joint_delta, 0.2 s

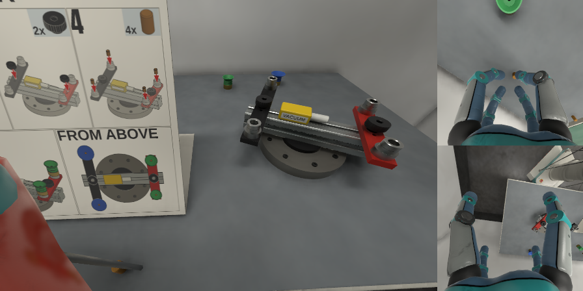R joints 95 66 -67 85 -75 105 132, 491 -309 360, 0 0 -100, 0 100 0, 126, tips 0 -73 123, 72 0 123, 0 72 123, -72 0 123. L joints 68 91 -95 89 -77 59 -135, 399 566 81, 1 0 -100, -80 -60 0, 27, tips 0 20 123, 21 0 123, 0 -20 123, -20 0 123. Torso joints 513. Base. Head 34 46. Camera 143 45 258, 58 39 -72, 56 -83 0

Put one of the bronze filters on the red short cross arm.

R500500500499500500499500r500500500 L472493497459512480495500t500500500i500500500m500500500r499500500 E500500
